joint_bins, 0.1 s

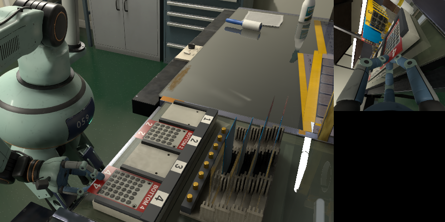R joints 77 78 125 86 90 -24, 241 -195 809, 95 29 -9, -9 -1 -100, 0, tips 0 -9 146, 5 3 146, -5 3 146. Torso joints 284. Base. Camera 613 -677 1428, -29 77 -57, 93 36 1

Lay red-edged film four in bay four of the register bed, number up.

128 125 131 130 123 128 11 128 126 130 132 130 132 125 130 132 128 128 128 128
